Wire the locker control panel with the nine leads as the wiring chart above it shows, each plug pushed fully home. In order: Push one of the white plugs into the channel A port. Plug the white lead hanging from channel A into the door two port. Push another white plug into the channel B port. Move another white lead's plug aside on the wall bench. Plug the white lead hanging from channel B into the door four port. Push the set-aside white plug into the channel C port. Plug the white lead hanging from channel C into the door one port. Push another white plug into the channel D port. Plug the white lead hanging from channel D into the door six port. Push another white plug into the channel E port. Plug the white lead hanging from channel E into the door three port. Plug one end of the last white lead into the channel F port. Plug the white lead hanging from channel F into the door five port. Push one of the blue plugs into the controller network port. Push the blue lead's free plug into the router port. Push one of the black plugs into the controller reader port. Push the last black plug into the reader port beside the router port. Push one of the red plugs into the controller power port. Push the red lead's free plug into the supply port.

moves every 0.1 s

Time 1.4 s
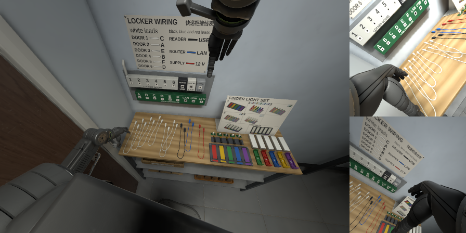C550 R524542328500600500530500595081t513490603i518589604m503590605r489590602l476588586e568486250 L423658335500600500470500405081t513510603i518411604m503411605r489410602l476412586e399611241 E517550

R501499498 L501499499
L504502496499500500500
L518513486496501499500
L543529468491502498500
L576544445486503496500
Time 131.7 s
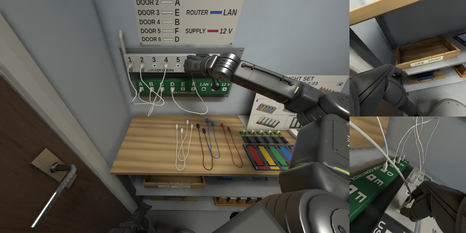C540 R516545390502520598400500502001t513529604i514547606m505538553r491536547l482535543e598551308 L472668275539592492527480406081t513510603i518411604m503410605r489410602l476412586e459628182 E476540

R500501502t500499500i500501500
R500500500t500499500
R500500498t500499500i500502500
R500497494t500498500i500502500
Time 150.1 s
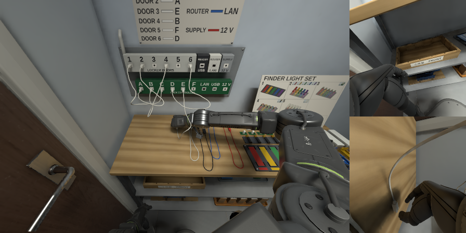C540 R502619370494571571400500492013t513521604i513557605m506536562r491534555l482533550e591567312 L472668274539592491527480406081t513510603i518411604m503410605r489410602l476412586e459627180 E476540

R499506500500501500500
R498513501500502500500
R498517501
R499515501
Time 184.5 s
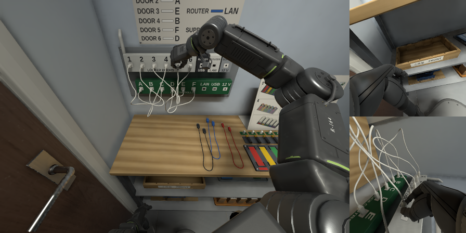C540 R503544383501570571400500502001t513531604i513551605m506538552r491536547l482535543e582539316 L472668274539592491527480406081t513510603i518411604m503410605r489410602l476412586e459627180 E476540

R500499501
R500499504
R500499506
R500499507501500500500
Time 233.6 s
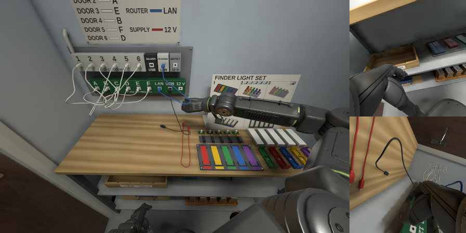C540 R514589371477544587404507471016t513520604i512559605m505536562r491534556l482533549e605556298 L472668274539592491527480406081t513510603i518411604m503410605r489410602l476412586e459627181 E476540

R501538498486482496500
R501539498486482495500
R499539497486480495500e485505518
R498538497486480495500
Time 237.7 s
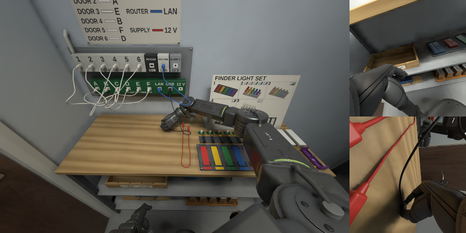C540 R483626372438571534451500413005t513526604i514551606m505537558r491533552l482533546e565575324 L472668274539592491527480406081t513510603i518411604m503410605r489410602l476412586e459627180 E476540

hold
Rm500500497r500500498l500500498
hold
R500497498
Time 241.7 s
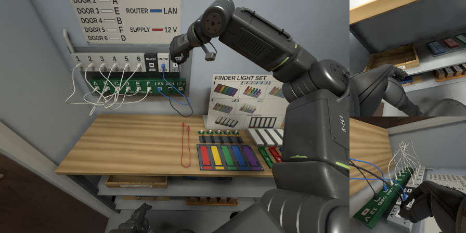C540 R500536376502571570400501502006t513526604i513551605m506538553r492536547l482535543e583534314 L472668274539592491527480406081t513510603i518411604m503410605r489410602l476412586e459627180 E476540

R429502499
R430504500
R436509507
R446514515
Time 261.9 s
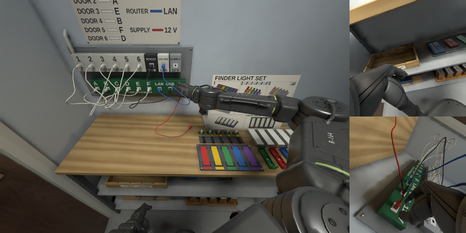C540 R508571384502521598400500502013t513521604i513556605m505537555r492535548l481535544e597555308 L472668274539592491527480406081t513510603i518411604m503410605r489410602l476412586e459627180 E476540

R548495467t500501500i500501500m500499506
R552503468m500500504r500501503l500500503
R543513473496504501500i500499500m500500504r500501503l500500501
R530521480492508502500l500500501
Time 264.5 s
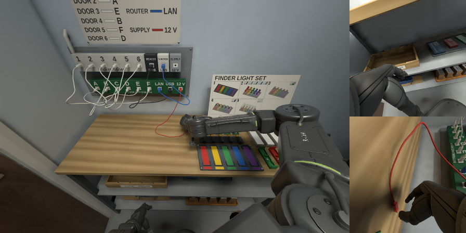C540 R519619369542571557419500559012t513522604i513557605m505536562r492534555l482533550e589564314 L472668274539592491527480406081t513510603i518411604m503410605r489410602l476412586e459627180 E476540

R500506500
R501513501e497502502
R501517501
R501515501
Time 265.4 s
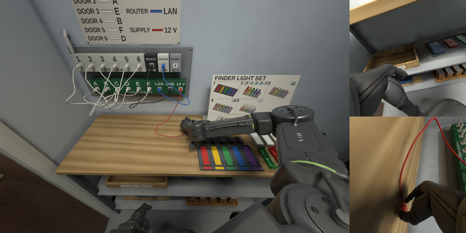C540 R520625370542571557419500559012t513522604i513557605m505536562r492534555l482533550e588565315 L472668274539592491527480406081t513510603i518411604m503410605r489410602l476412586e459627180 E476540

Rt500504500i500496500
hold
Rt499503500i500496500
Rt499503500i500496500
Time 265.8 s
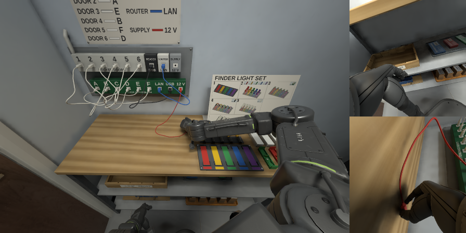C540 R520625370542571557419500559006t513526604i513553605m505536562r492534555l482533550e588565315 L472668274539592491527480406081t513510603i518411604m503410605r489410602l476412586e459627180 E476540

Rt499503500i500496500
Rt500503500i500496500
Rt500504500i500495500
Rt501503499i501497499
Rt501507498i501493497m500500498r500500498l501500499
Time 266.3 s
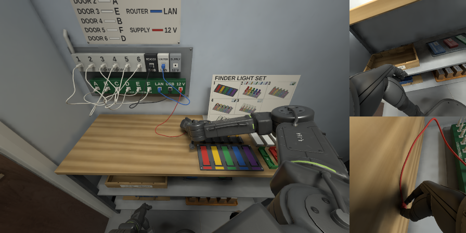C540 R520625370542571557419500559003t512528605i513550606m505536562r492534555l482533550e588565315 L472668274539592491527480406081t513510603i518411604m503410605r489410602l476412586e459627181 E476540

Rt501510497i502490496m500500497l501500498
Ri501491497r500500497
Rt501510497i502491497m500500497l501500498
Rm500500497r500500498l501500498
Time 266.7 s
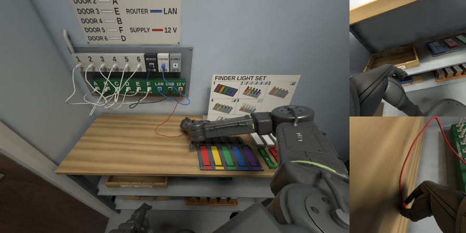C540 R520625370542571557419500559001t513529604i514549605m505537558r492534552l483533547e588565315 L472668274539592491527480406081t513510603i518411604m503410605r489410602l476412586e459627180 E476540

Rr500500498
Ri501490497m500500497r500500498l500500498
hold
R500491498m500500498r500500498l500500498
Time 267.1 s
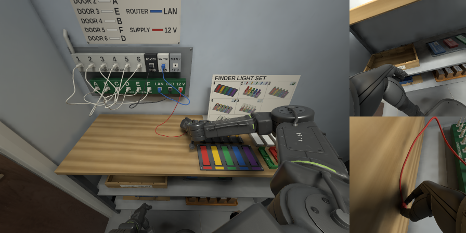C540 R520625370542571557419500559001t513529604i513549605m506537555r492534550l482533545e588565315 L472668274539592491527480406081t513510603i518411604m503410605r489410602l476412586e459627180 E476540

R500477497m500500498r500500498
R502467498500496500500
R503468500500489500500
R505472504500482500500m500501499r500501499l500501499
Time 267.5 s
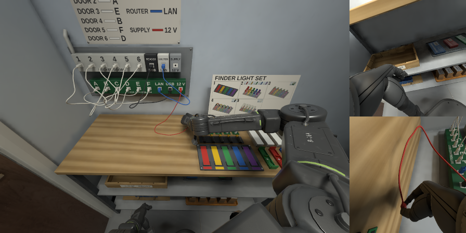C540 R520617370538571560416500554001t513529604i513549605m506537554r492534549l482533544e591562313 L472668274539592491527480406081t513510603i518411604m503410605r489410602l476412586e459627181 E476540

R507476507500477500500
R508477509500475500500
R509477510500475500500
R508475511500475500500r499501499l500501499
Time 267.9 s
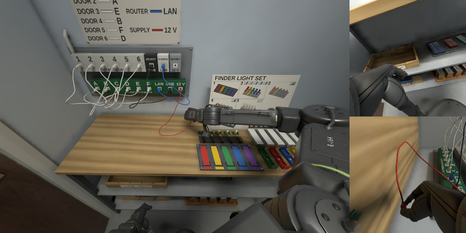C540 R522609373521571567404501529002t513529604i513549605m506538553r492535548l482534543e599559306 L472668274539592491527480406081t513510603i518411604m503410605r489410602l476412586e459627181 E476540

R508472511500475500500
R507464510501478501500
R506453508501482501500
R504442505501488501500
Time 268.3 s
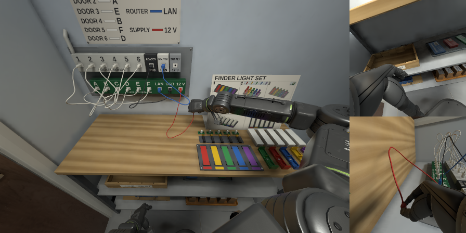C540 R524598377505571571400501506002t513529604i513549605m506538553r491535547l482535542e603556301 L472668274539592491527480406081t513510603i518411604m503410605r489410602l476412586e459627180 E476540

R501434501
R500431498e501485497
R499429496e499484500
R499428496e495480503
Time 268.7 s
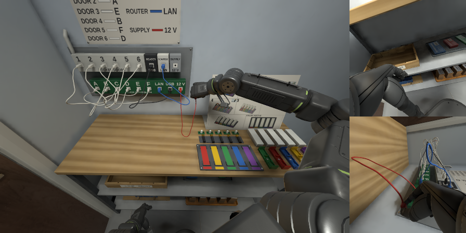C540 R525576377502571571400500502002t513529604i513549605m506538553r491535547l482535542e604551300 L472668274539592491527480406081t513510603i518411604m503410605r489410602l476412586e459627181 E476540

R499428496
R499428496
R499428496
R493430496
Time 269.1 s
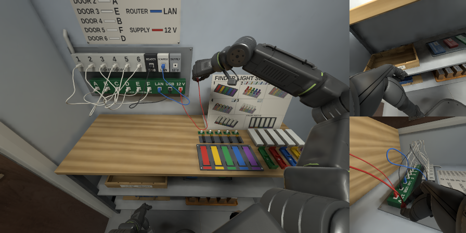C540 R524553376502571571400500502002t513529604i513549605m506538553r491535547l482535542e601545302 L472668274539592491527480406081t513510603i518411604m503410605r489410602l476412586e459627181 E476540

R483435496
R467449497
R450469498e466472521
R441490503e464476521
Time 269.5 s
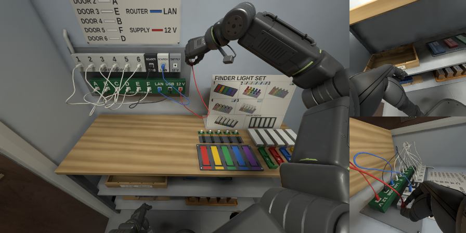C540 R514538376502571570400500502002t513529604i513549605m506538553r491535547l482535542e593536308 L472668274539592491527480406081t513510603i518411604m503410605r489410602l476412586e459627181 E476540

R441506510
R453515516
R471519519
R487517517
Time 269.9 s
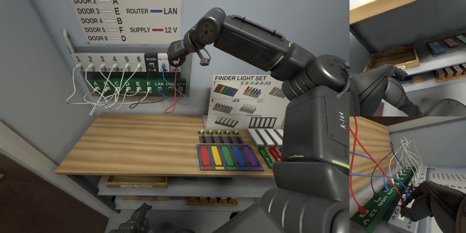C540 R500542381502571570400501502002t513529604i513549605m506538553r491535547l482535542e582532314 L472668274539592491527480406081t513510603i518411604m503410605r489410602l476412586e459627180 E476540

R496511512
R498506506
hold
hold
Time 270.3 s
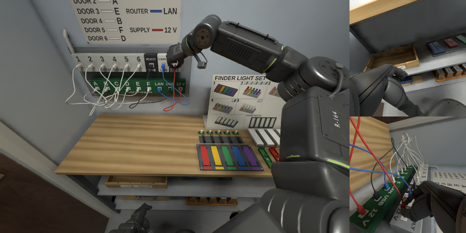C540 R499544384502571571400500502002t513529604i513549605m506538553r491535547l482535542e581533315 L472668274539592491527480406081t513510603i518411604m503410605r489410602l476412586e459627180 E476540

hold
R500499499
hold
hold
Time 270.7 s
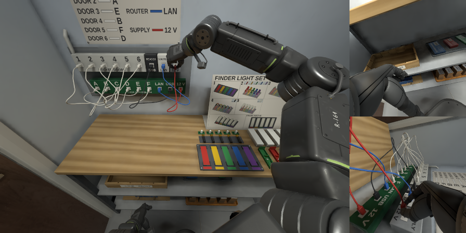C540 R499544384502571571400500502002t513529604i513549605m506538553r491535547l482535542e581533315 L472668274539592491527480406081t513510603i518411604m503410605r489410602l476412586e459627180 E476540

hold
hold
hold
hold
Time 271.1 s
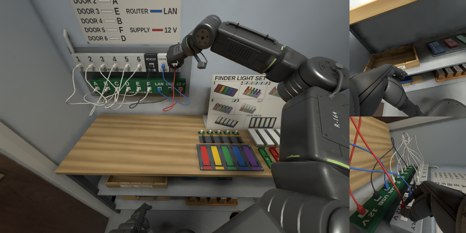C540 R499544384502571571400500502002t513529604i513549605m506538553r491535547l482535542e581533315 L472668274539592491527480406081t513510603i518411604m503410605r489410602l476412586e459627180 E476540

R500499501
R500499503
R500499505
R499499506502500500500
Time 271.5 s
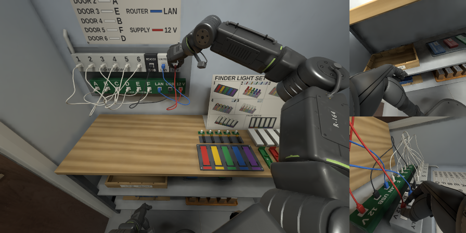C540 R499544385502571571400500502002t513529604i513549605m506538553r491535547l482535542e580533316 L472668274539592491527480406081t513510603i518411604m503410605r489410602l476412586e459627180 E476540

R500500505508500500500
R500500503516500500500
R500502500522500500500
R500503500525500500500
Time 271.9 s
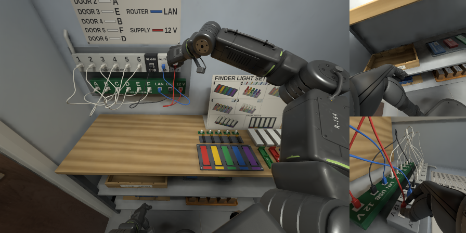C540 R499544387502558582400500502002t513529604i513549605m506538553r491535547l482535542e582535316 L472668274539592491527480406081t513510603i518411604m503410605r489410602l476412586e459627181 E476540

R500503499526500500500e515510494
R500503499526500499500
R499503499526499499500
R499503499525499500500
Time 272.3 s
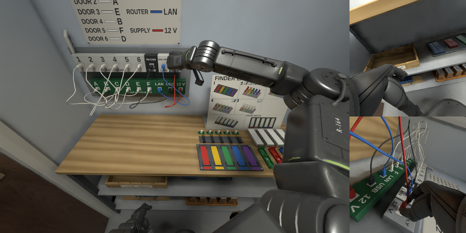C540 R499545387502532595400501502002t513529604i513549605m506538553r491535547l482535542e587539314 L472668274539592491527480406081t513510603i518411604m503410605r489410602l476412586e459627181 E476540

R499502499518499500500
hold
hold
hold
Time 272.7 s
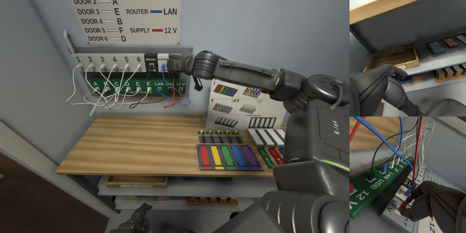C540 R499545387502521598400500502002t513529604i513549605m506538553r491535547l482535542e588542314 L472668274539592491527480406081t513510603i518411604m503410605r489410602l476412586e459627181 E476540

hold
hold
hold
hold
R501500500t500517493i503483492l500500501
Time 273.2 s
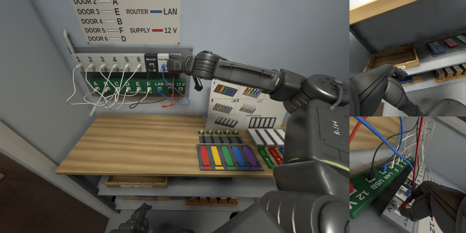C540 R499545387502521598400500502002t513529604i513549605m506538553r491535547l482535542e588542314 L472668274539592491527480406081t513510603i518411604m503410605r489410602l476412586e459627181 E476540

R502500501t502527487i505473485m500500501r500501501
R502501503t502529485i506471483r500501500
R502501504t503529485m499500500
R502502507i506471483m500500499
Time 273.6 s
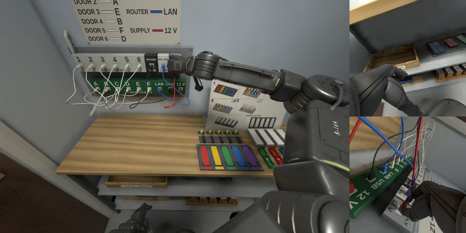C540 R499545387501521598400500501000t513530604i514548605m505538554r491536548l482535543e589543314 L472668274539592491527480406081t513510603i518411604m503410605r489410602l476412586e459627181 E476540

R502503510l500500499
R502504512
R503504513
R503504514500501500500
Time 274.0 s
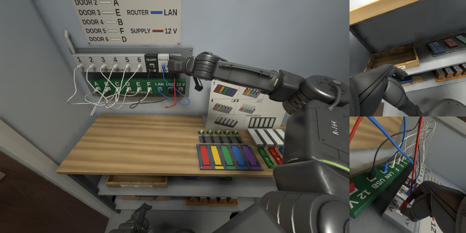C540 R500545389501520598400500501000t513531604i513548605m506538553r491536547l481535542e588543315 L472668275539592492527480406081t513510603i518411604m503410605r489410602l476412586e459627182 E476540

R503504515
hold
R502504513
hold
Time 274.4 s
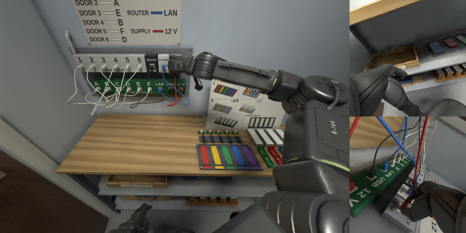C540 R500545391501520598400500501000t513531603i513548605m506538553r491536547l481535542e588543316 L472668275539592492527480406081t513510603i518411604m503410605r489410602l476412586e459628182 E476540

R502504512
hold
hold
hold
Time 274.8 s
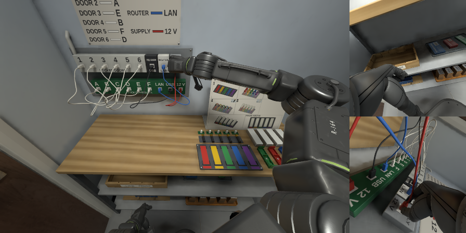C540 R500545391501520598400500501000t513531603i513548605m506538553r491536547l481535542e588543316 L472668275539592492527480406081t513510603i518411604m503410605r489410602l476412586e459628182 E476540

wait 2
R501503509t502515494i503484493
R500502506t500501500i500499500
R500501503t500499500i500501500
R499500500t500499500i500501500
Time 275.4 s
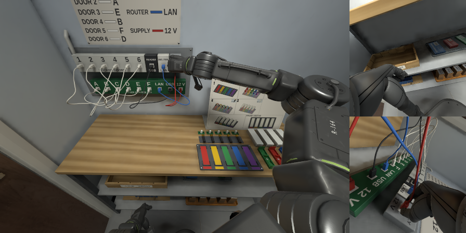C540 R500546390502521598400500502003t512529604i513551606m506538553r491536547l481535542e588543314 L472668274539592491527480406081t513510603i518411604m503410605r489410602l476412586e459627181 E476540

R499499496t500498500i500501500
R499496491t500498500i500502500
R499488484t500493500i499507500m500499504r500498502l500499503
R501480477499500500500m500499503r500499503
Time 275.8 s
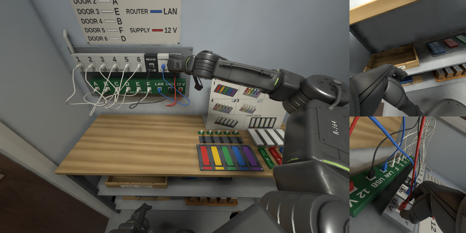C540 R499544387502521598400500502009t512525604i513555605m506537555r491535548l481534544e588543314 L472668274539592491527480406081t513510603i518411604m503410605r489410602l476412586e459627180 E476540

R508478472494500500500m500499506r500498506l501498505
R515481469489500500500l501499502
R523486468483500500500t500493501i500506500m500500504r500500503
R528489467479500500500t500488501i500511500m500501503r500500502l500500501
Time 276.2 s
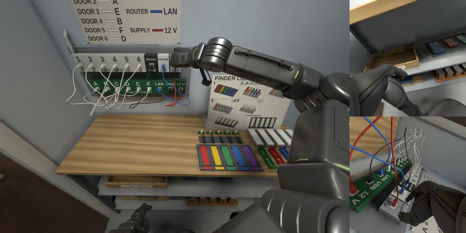C540 R505539378502533595400500502018t512518604i512561606m506536560r492534553l482533547e592540310 L472668274539592491527480406081t513510603i518411604m503410605r489410602l476412586e459627180 E476540

R531491467477500500500t500488501i500511500m500500502r500500502e520495480
R532492466477500500500t500492500m500500502e519498481
R532493466476500500500l500500501e517499482
R532493466477500500500l501500501
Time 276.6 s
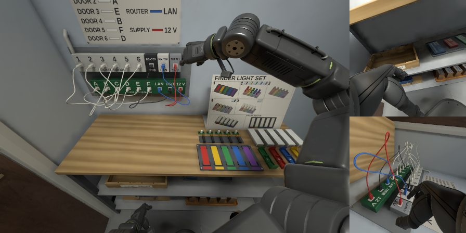C540 R515537367502555583400500502032t512509605i512570605m506536562r492534555l482533548e598539304 L472668274539592491527480406081t513510603i518411604m503410605r489410602l476412586e459627181 E476540

R529494470478500500500l501500501
R524494474482500500500l501500501
R515495483488500500500l500500501
R508498490493500500500l500500501
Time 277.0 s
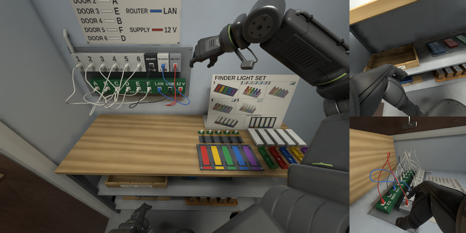C540 R522536360502569572400500502032t512508605i512570605m506537562r492534555l482533549e601539300 L472668274539592491527480406081t513510603i518411604m503410605r489410602l476412586e459627181 E476540

hold
R500499498
hold
hold
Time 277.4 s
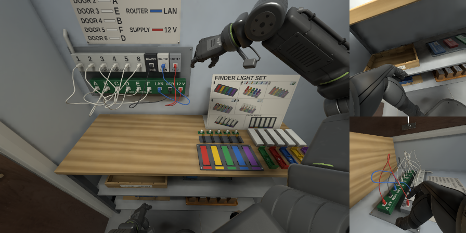C540 R523536359501571571400500502032t512508605i512570605m506537562r492534555l482533550e602539300 L472668274539592491527480406081t513510603i518411604m503410605r489410602l476412586e459627181 E476540

hold
hold
hold
hold
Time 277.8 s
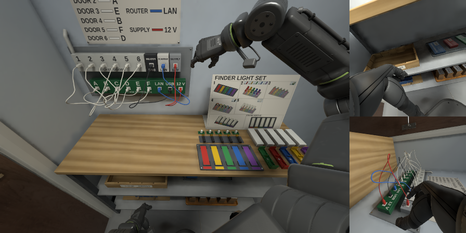C540 R523536359502571571400500502032t512508605i512570605m506537562r492534555l482533550e602539300 L472668274539592491527480406081t513510603i518411604m503410605r489410602l476412586e459627181 E476540

done
